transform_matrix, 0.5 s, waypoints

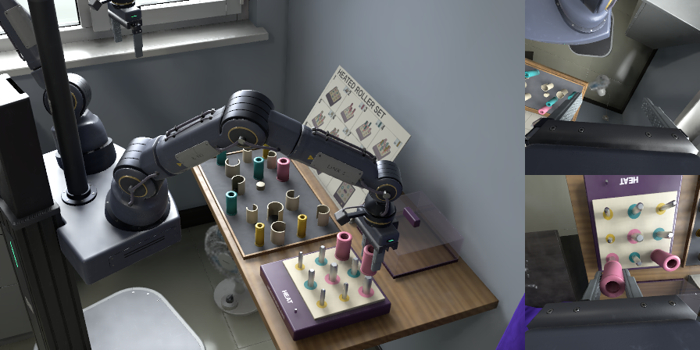R 387 -633 155, 0 0 -100, 31 95 0, 36. L 282 256 370, 0 0 -100, 0 100 0, 110. Base. Camera -458 -1268 1161, 51 62 -60, 78 -62 2
right matrix: -0.951 0.309 0.001 0.387 0.309 0.951 0.002 -0.633 0.000 0.002 -1.000 0.155; gripper: 0.036
left matrix: -1.000 0.000 -0.002 0.282 0.000 1.000 0.002 0.256 0.002 0.002 -1.000 0.370; gripper: 0.110
base: 0.000 0.000 0.000

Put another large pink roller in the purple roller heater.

right matrix: -0.952 0.306 0.001 0.389 0.306 0.952 -0.001 -0.634 -0.001 0.000 -1.000 0.123; gripper: 0.026
left matrix: -1.000 0.000 -0.001 0.282 0.000 1.000 0.001 0.256 0.001 0.001 -1.000 0.370
